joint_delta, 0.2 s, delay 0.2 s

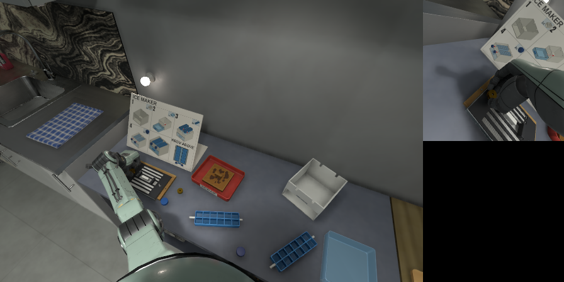R joints -20 37 52 -28 -64 53, 782 174 44, 0 0 -100, 90 -43 0, 19, tips 13 35 148, 31 72 149, 8 75 149, -14 51 68. Torso joints 721. Base. Head -18 47. Camera 106 -24 881, 65 -21 -73, -31 -95 0

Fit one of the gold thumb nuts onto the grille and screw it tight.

R500499502500497499505t501497500i500505500m500505500r500500501 B500500500 E501500
